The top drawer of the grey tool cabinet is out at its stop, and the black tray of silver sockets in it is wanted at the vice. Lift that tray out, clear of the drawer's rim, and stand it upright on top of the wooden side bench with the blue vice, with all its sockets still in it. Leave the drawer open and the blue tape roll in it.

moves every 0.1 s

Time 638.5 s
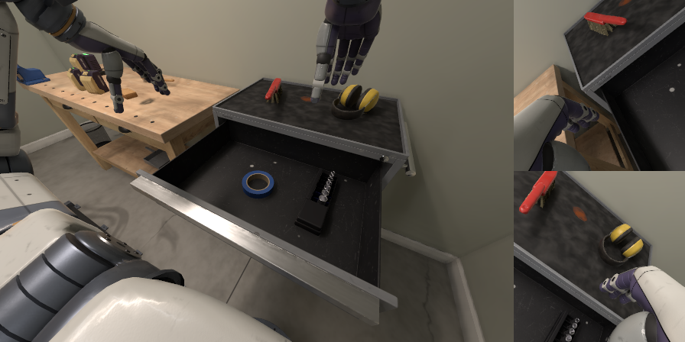C544 R532527338500600500547500588096t515488623i521606624m504606625r487607622l472604602e585507271 L435538351499600500453500412096t515512623i521394624m504394625r487393622l472396602e379554305 E528544

hold
B500502499
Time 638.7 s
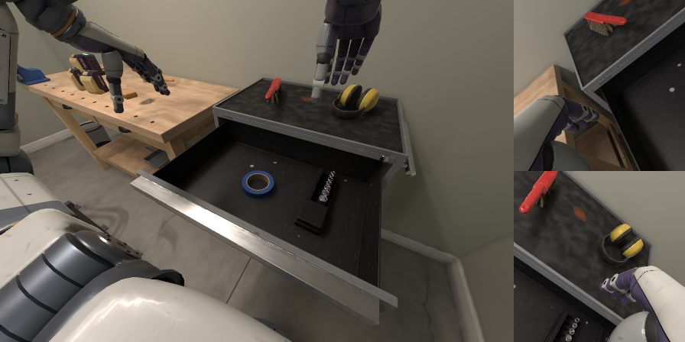C544 R532527338500600500547500588096t515488623i521606624m504606625r487607622l472604602e585507271 L435538351499600500453500412096t515512623i521394624m504394625r487393622l472396602e379554305 E528544

B500507496
B500514493
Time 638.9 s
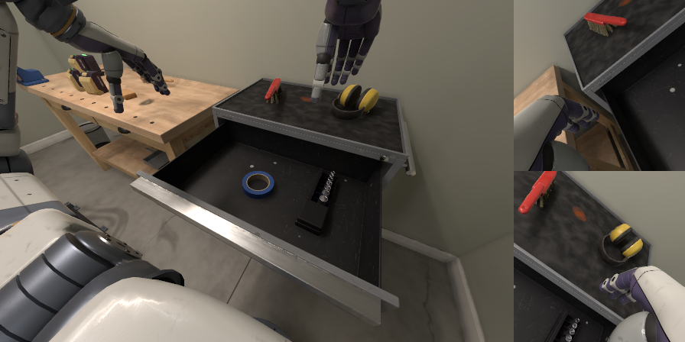C544 R532527338500600500547500588096t515488623i521606624m504606625r487607622l472604602e585507271 L435537351499600500453500412096t515512623i521394624m504394625r487393622l472396602e379554305 E528544

B500522489
B500530485
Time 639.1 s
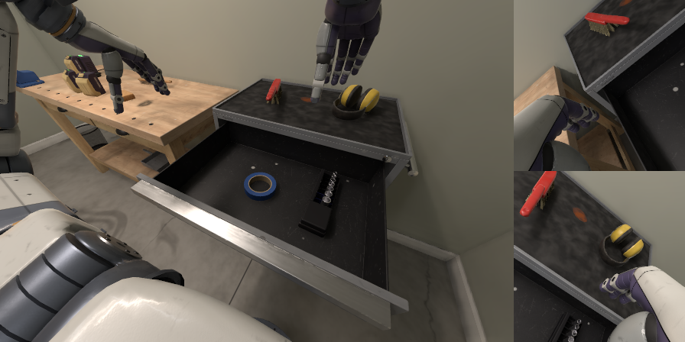C544 R532527338500600500547500588096t515488623i521606624m504606625r487607622l472604602e585507271 L435537351499600500453500412096t515512623i521394624m504394625r487393622l472396602e380554304 E528544

B499536482
B498542479
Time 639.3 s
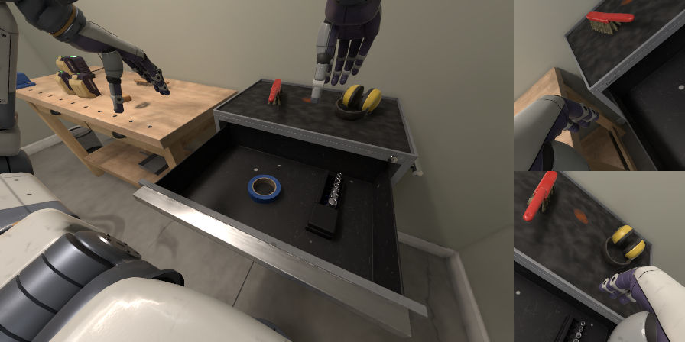C544 R532527338500600500547500588096t515488623i521606624m504606625r487607622l472604602e586507271 L435538351499600500453500412096t515512623i521394624m504394625r487393622l472396602e381554303 E528544

B498548476
B497554473
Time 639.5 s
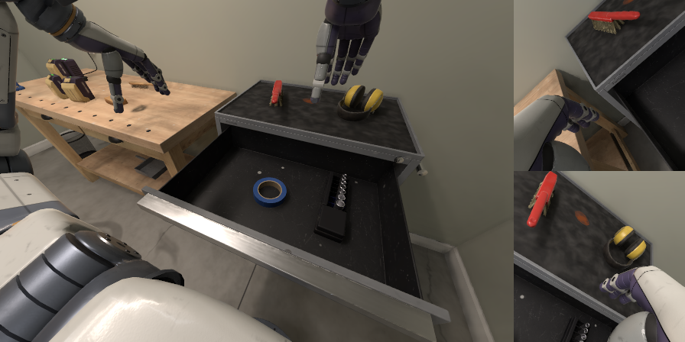C544 R532527338500600500547500588096t515488623i521606624m504606625r487607622l472604602e586507271 L435537351499600500453500412096t515512623i521394624m504394625r487393622l472396602e381554303 E528544

B495558471
B494562469
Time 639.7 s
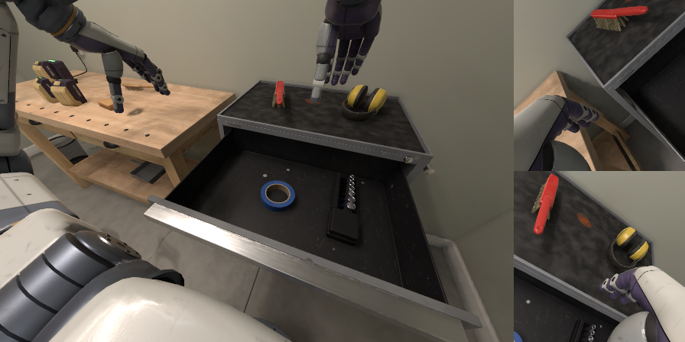C544 R532527338500600500547500588096t515488623i521606624m504606625r487607622l472604602e587507271 L435538351499600500453499412096t515512623i521394624m504394625r487393622l472396602e381554302 E528544

B492566467
B490569466
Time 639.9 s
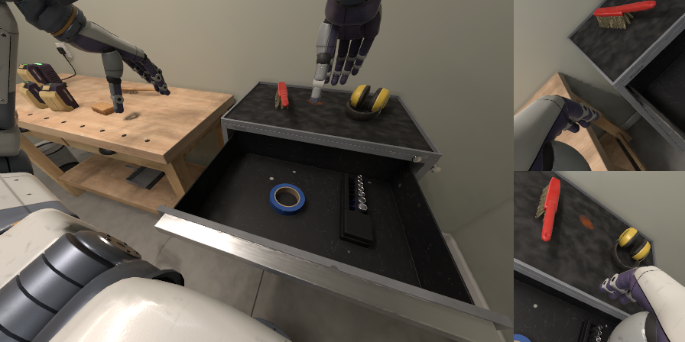C544 R532527338500600500547500588096t515488623i521606624m504606625r487607622l472604602e587507271 L435538351499600500453499412096t515512623i521394624m504394625r487393622l472396602e382554302 E528544

B488571464
B485571464
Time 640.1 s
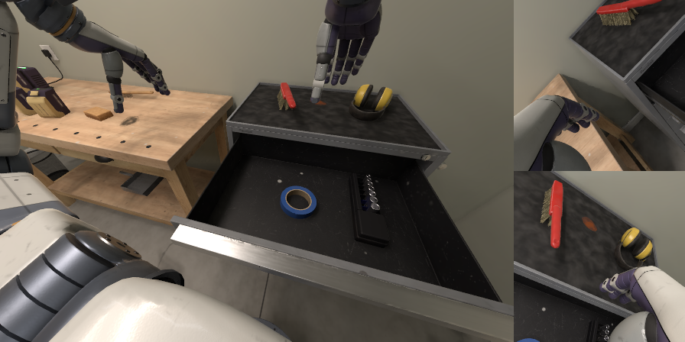C544 R532527338500600500547500588096t515488623i521606624m504606625r487607622l472604602e588507271 L435538351499600500453499412096t515512623i521394624m504394625r487393622l472396602e382554302 E528544

B483571464
B482571464
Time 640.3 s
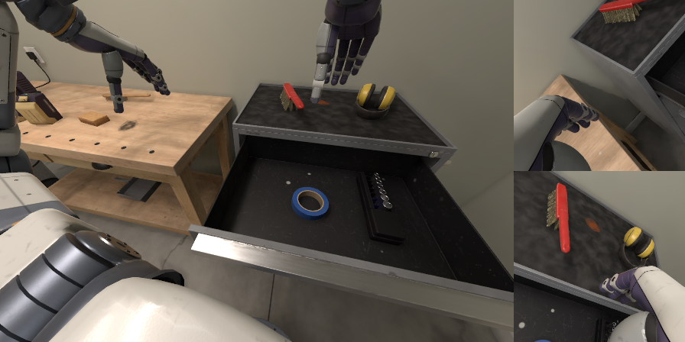C544 R532527338500600500547500588096t515488623i521606624m504606625r487607622l472604602e588507272 L435538351499600500453500412096t515512623i521394624m504394625r487393622l472396602e382554303 E528544

B481570464
B479567466
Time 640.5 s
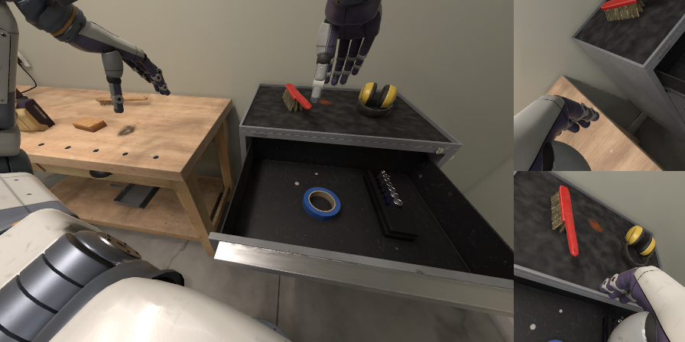C544 R532527338500600500547500588096t515488623i521606624m504606625r487607622l472604602e588507271 L435538351499600500453499412096t515512623i521394624m504394625r487393622l472396602e382554303 E528544

B478564467
B478559469
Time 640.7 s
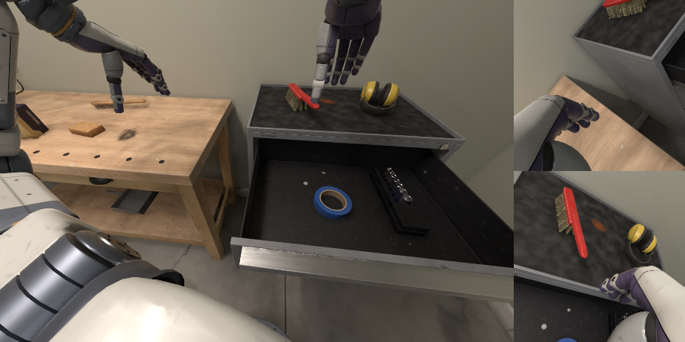C544 R532527338500600500547500588096t515488623i521606624m504606625r487607622l472604602e588507272 L435538351499600500453500412096t515512623i521394624m504394625r487393622l472396602e382554303 E528544

B478554471
B479550473
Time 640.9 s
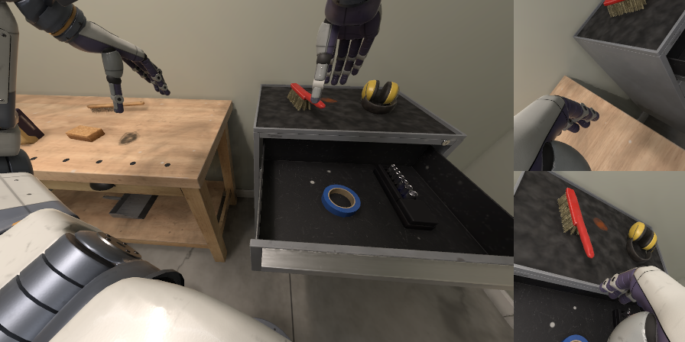C544 R532527338500600500547500588096t515488623i521606624m504606625r487607622l472604602e587507272 L435538351499600500453500412096t515512623i521394624m504394625r487393622l472396602e382554304 E528544

B480545475
B481539478
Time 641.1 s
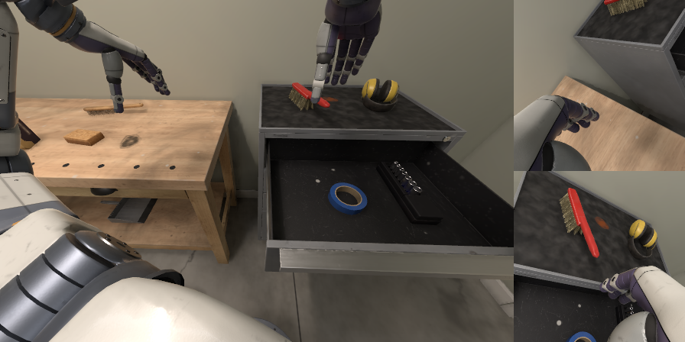C544 R532527338500600500547500588096t515488623i521606624m504606625r487607622l472604602e587507272 L435538351499600500453500412096t515512623i521394624m504394625r487393622l472396602e381554304 E528544

B484532482
B487526485
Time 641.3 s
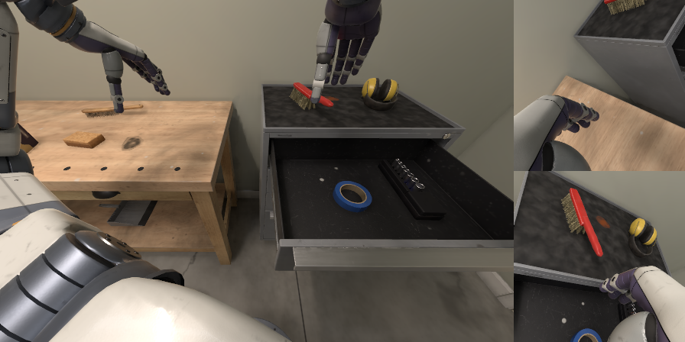C544 R532527338500600500547500588096t515488623i521606624m504606625r487607622l472604602e586507272 L435538351499600500453500412096t515512623i521394624m504394625r487393622l472396602e381554305 E528544

B490520488
B493513492
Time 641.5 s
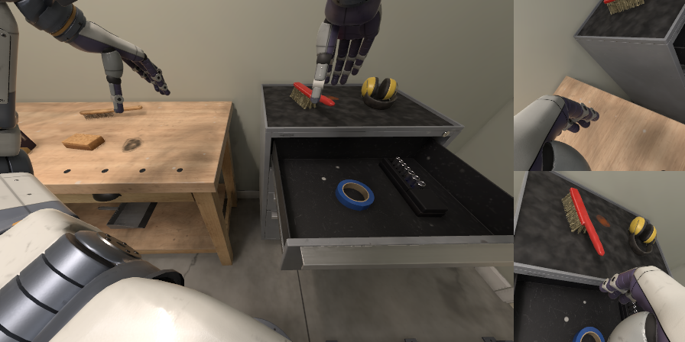C544 R532527338500600500547500588096t515488623i521606624m504606625r487607622l472604602e586507271 L435538351499600500453500412096t515512623i521394624m504394625r487393622l472396602e380554305 E528544

B496506496
hold
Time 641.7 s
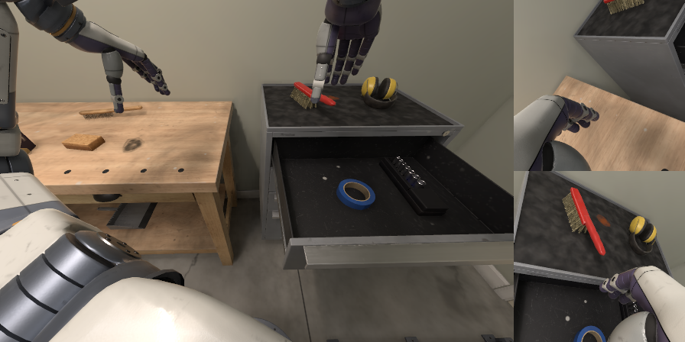C544 R532527338500600500547500588096t515488623i521606624m504606625r487607622l472604602e585507271 L435538351499600500453500412096t515512623i521394624m504394625r487393622l472396602e380554305 E528544

hold
hold
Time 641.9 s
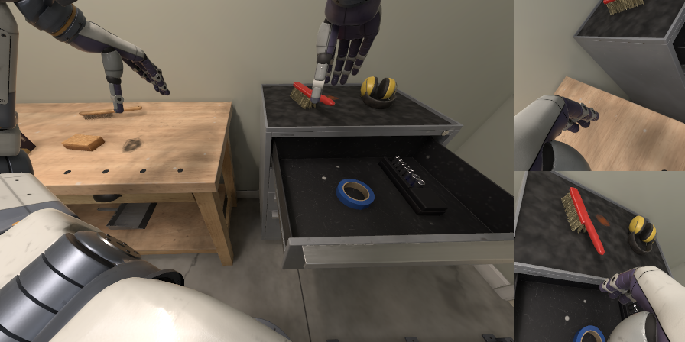C544 R532527338500600500547500588096t515488623i521606624m504606625r487607622l472604602e584507271 L435538351499600500453500412096t515512623i521394624m504394625r487393622l472396602e379554305 E528544

hold
hold
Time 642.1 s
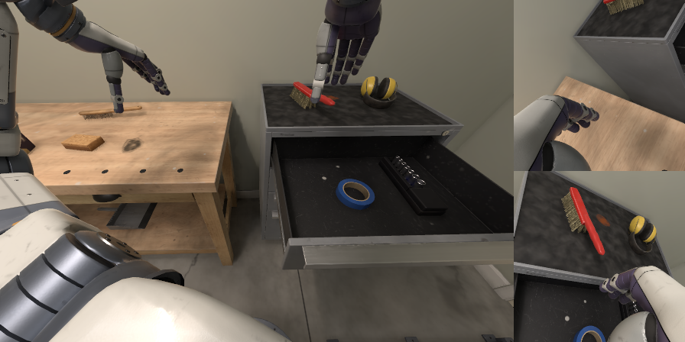C544 R532527338500600500547500588096t515488623i521606624m504606625r487607622l472604602e585507271 L435538351499600500453500412096t515512623i521394624m504394625r487393622l472396602e379554305 E528544

hold
hold
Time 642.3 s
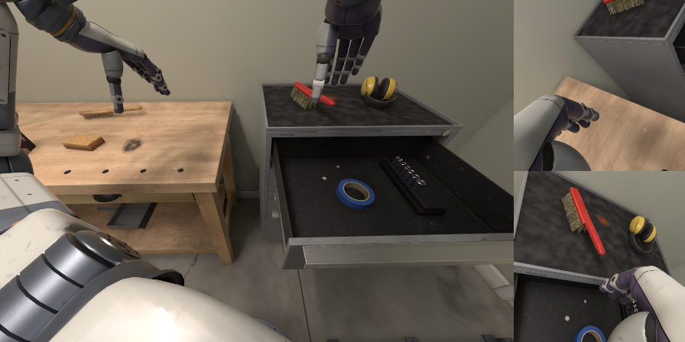C544 R532527338500600500547500588096t515488623i521606624m504606625r487607622l472604602e585507271 L435538351499600500453500412096t515512623i521394624m504394625r487393622l472396602e379554305 E528544

R502501500t500501500i500499500m500499500r500499500l500499500
R507502501500502500500t500504501i500498501r500496500l500497501e504496495
